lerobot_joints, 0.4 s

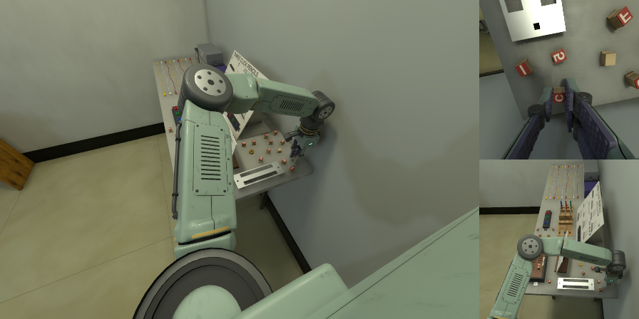R joints 11 114 111 91 69 70 -172, 574 -448 819, 7 -2 -100, 97 -22 7, 15. Torso joints 618. Base. Camera 228 -32 1345, 61 -27 -75, -41 -91 0
{"j1.pos": 11.1, "j2.pos": 113.9, "j3.pos": 110.8, "j4.pos": 91.4, "j5.pos": 69.3, "j6.pos": 69.5, "j7.pos": -172.4, "grip.pos": 12, "t1.pos": 618.1, "forward.pos": 0.0, "left.pos": 0.0, "turn_left.pos": 0.0}

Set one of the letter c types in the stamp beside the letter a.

{"j1.pos": 0.3, "j2.pos": 113.2, "j3.pos": 98.4, "j4.pos": 102.0, "j5.pos": 72.3, "j6.pos": 77.1, "j7.pos": -167.6, "grip.pos": 0, "t1.pos": 618.2, "forward.pos": 0.0, "left.pos": 0.0, "turn_left.pos": 0.0}
